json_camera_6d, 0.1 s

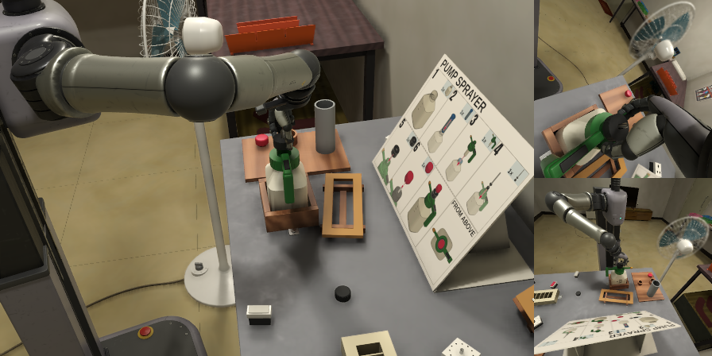R 34 -81 1136, 12 85 51, -36 -44 82, 49, tips 13 8 104, 20 70 105, 6 70 105, -8 34 55. Base. Camera 796, -8 -81 -59
{"arm": {"position": [0.034, -0.081, 1.136], "rotation": [-0.927, 0.279, -0.251, -0.356, -0.441, 0.824], "gripper": 0.049, "thumb": [0.013, 0.008, 0.104], "index": [0.020, 0.070, 0.105], "middle": [0.006, 0.070, 0.105], "ring": [-0.008, 0.034, 0.055]}, "base": [0.000, 0.000, 0.000]}

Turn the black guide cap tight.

{"arm": {"position": [0.032, -0.082, 1.138], "rotation": [-0.637, 0.497, -0.589, -0.756, -0.255, 0.603], "gripper": 0.049, "thumb": [0.013, 0.008, 0.104], "index": [0.020, 0.070, 0.105], "middle": [0.006, 0.070, 0.105], "ring": [-0.008, 0.034, 0.055]}, "base": [0.000, 0.000, 0.000]}
